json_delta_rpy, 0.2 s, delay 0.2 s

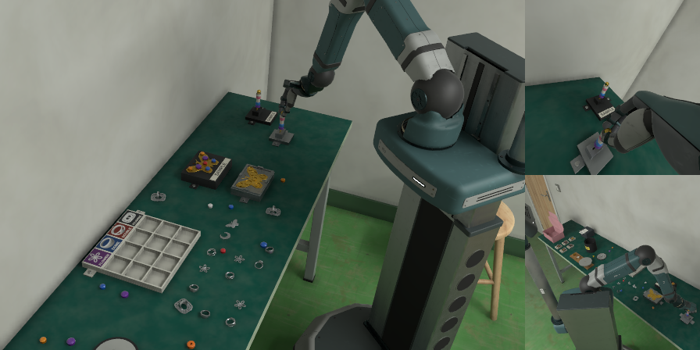R 113 -570 106, 29 -11 -95, -34 -94 0, 4, tips 14 36 124, 23 56 126, 5 55 124. Base. Camera 965 846 1083, -39 -70 -60, -89 45 6

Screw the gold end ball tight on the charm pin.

{"arm": {"grip": 0.09, "thumb": {"thumb_x": -2.2, "thumb_y": -8.4, "thumb_z": 1.1}, "index": {"index_x": 1.3, "index_y": 7.1, "index_z": 1.0}, "middle": {"middle_x": -0.1, "middle_y": 5.0, "middle_z": -0.1}}}
